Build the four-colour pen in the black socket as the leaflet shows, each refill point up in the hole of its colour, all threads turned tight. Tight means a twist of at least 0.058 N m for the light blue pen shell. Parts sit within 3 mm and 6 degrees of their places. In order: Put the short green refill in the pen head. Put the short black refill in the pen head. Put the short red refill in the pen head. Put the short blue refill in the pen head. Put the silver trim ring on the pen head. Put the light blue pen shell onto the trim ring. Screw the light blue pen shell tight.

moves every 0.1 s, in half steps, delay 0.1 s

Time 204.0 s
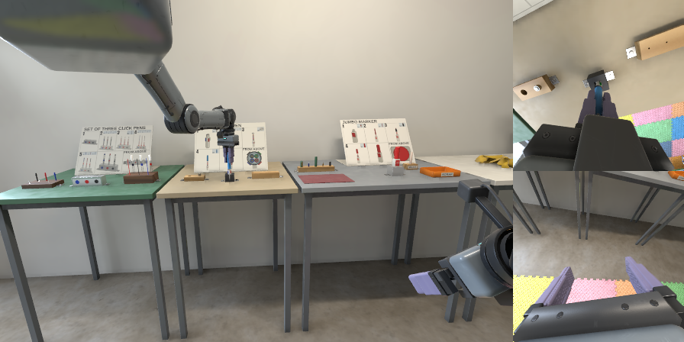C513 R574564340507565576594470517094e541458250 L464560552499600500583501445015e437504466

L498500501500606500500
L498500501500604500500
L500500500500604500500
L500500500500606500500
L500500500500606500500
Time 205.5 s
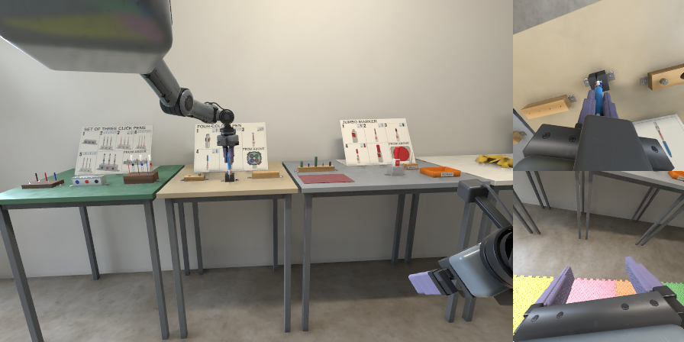C513 R574564341507565576594470517094e541458250 L464560552501600500413500550016e429489481

L497500499498600501500
L500500500500560500500
L500500500500520500500
hold
hold
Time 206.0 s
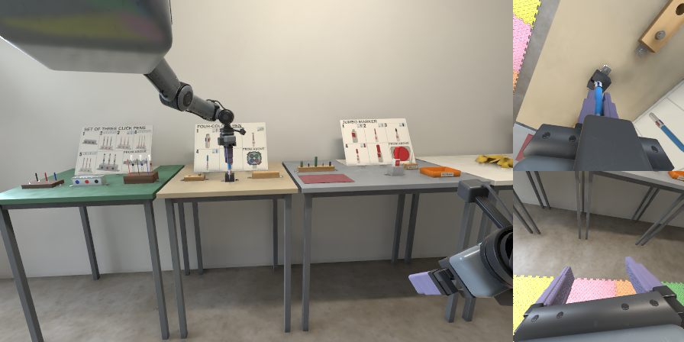C513 R574564340507565576594470517094e541458250 L464560552500600500455500589015e428483485

hold
hold
hold
L500500500500500500515
Le500508496
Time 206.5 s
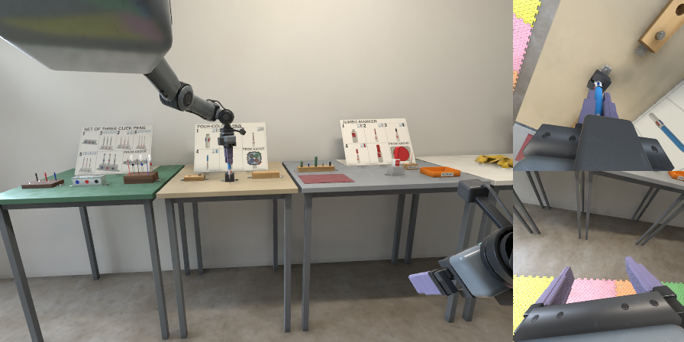C513 R574564340507565576594470517094e541458250 L464560552500600500455500589015e428483485

hold
hold
hold
hold
hold
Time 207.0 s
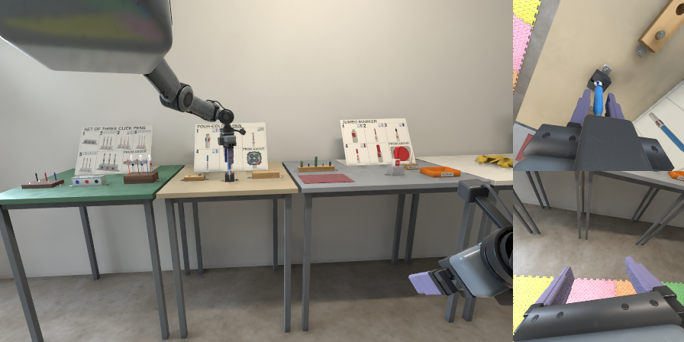C513 R574564340507565576594470517094e541458250 L464560552500600500455500589030e428484484

hold
hold
L500480500
L500462500
L499454503
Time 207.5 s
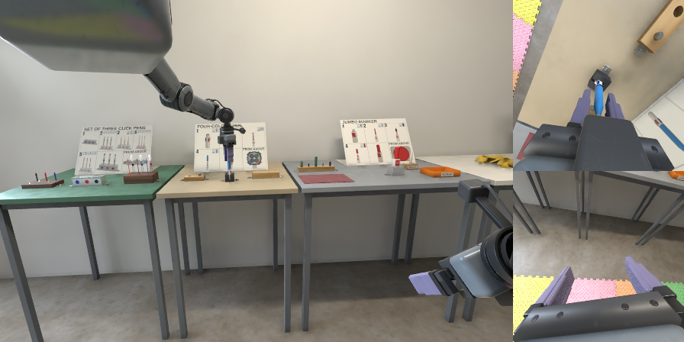C513 R574564340507565576594470517094e541458250 L464557552500600500455500589030e428484485

L501454502e509490505
L504452500500502500500e524510491
L510458498503500497500e544542467
L503476488510492493500e552576436
L489494476516486491500e546584422
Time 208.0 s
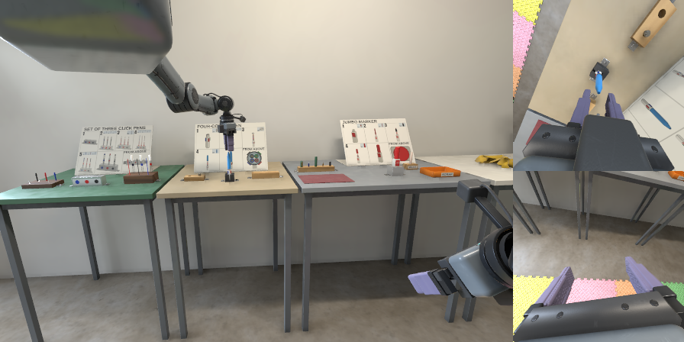C513 R574564341507565576594470517094e541458250 L465544553503600503455499589030e434486482

L486498474519482489500e534572425
L488492475525478487500e522570419
L488486470530474484500e503576406
L488484464533472481500e468578400
L486482465535472480500e421572409
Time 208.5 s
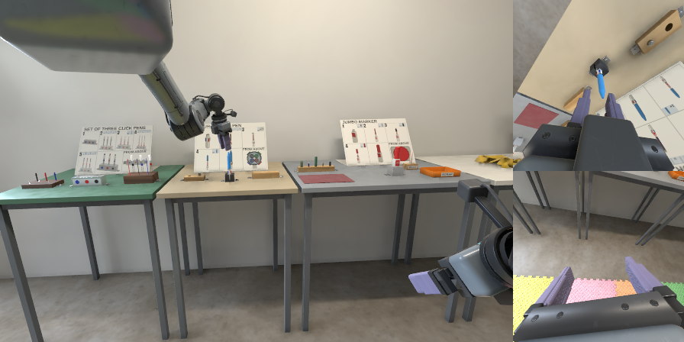C513 R574564341507565576594470517094e541458250 L462542545513595528436487576030e442507460

L488480470535474480500
L489480472532476479500
L494484472527480481500
L498488477521486484500
L500492485515492489500
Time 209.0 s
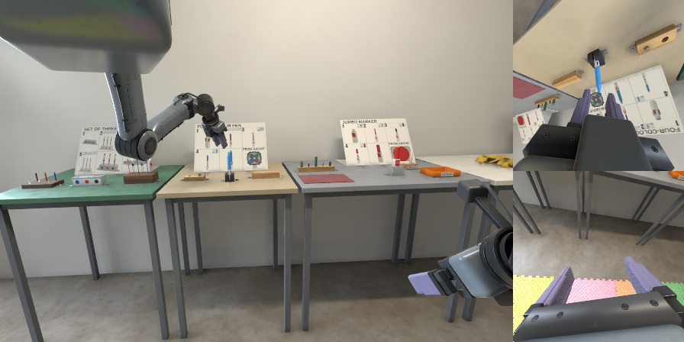C513 R574564340507565576594470517094e541458250 L459537537519580557418481554030e408520440

hold
L502500499
hold
hold
hold
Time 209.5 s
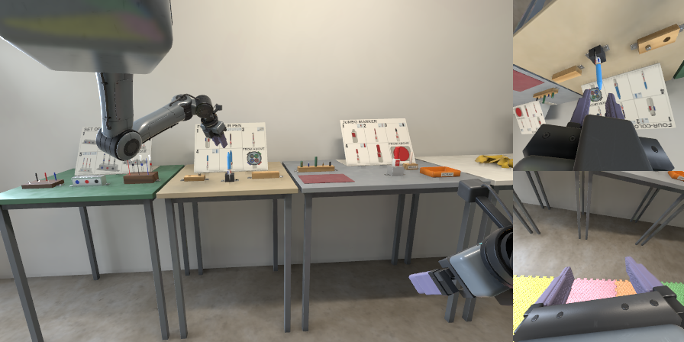C513 R574564340507565576594470517094e541458250 L459536535520577561416481551030e397518438

hold
hold
hold
hold
hold
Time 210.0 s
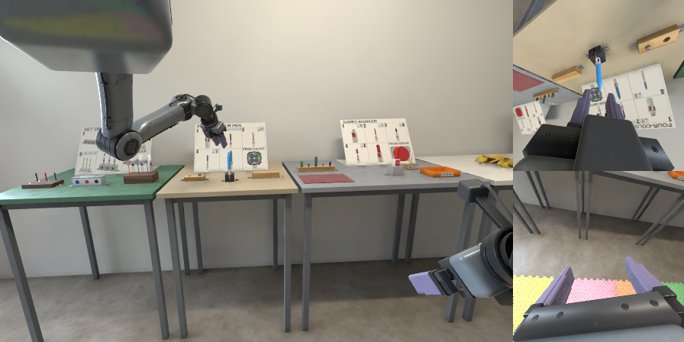C513 R574564340507565576594470517094e541458250 L459536535520577561416481551030e397518437

hold
hold
hold
hold
hold
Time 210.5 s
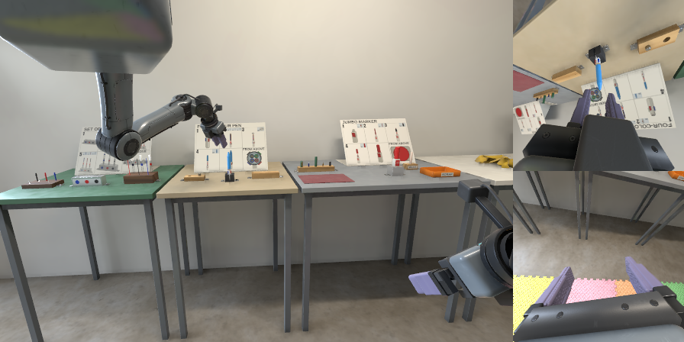C513 R574564340507565576594470517094e541458250 L459536535520577561416481551030e397518437

done
